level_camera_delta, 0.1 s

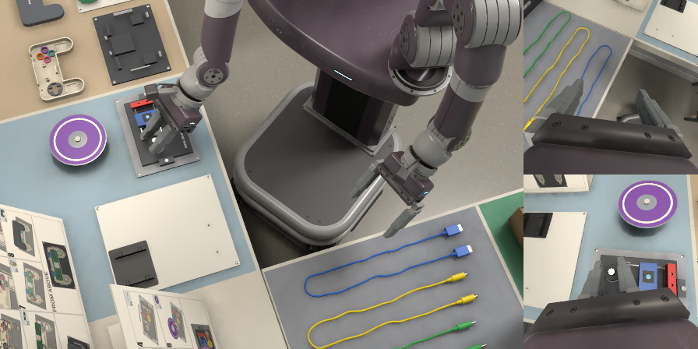R -167 1472 714, -55 75 -36, -55 0 83, 26. L 276 1416 539, -51 74 -43, -59 7 81, 94. Base. Camera 1521, 4 92 40, 100 -4 0

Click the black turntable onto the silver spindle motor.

R500505500500500500490 L500500500 B500500500
